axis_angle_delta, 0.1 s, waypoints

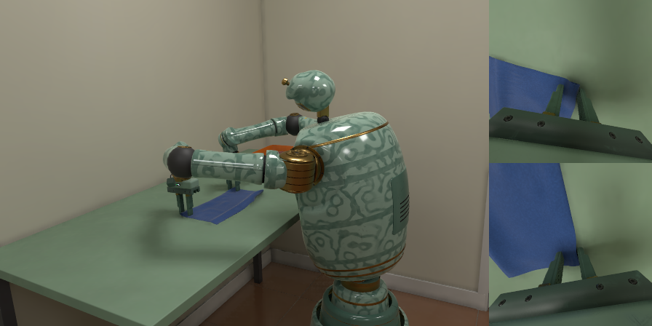R 583 -150 13, -3 -1 -100, 100 1 -3, 27. L 585 158 13, -3 0 -100, 100 2 -3, 27. Base. Camera -395 1278 548, 53 -82 -24, -85 -53 -5

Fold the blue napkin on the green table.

right position: 0.4 0.0 -0.3; rotation: -0.20 -0.86 -0.47 0.1; gripper: 2.1
left position: 0.4 0.0 -0.2; rotation: 0.13 -0.84 -0.53 0.1; gripper: 2.2
base: 0.0 0.1 0.0
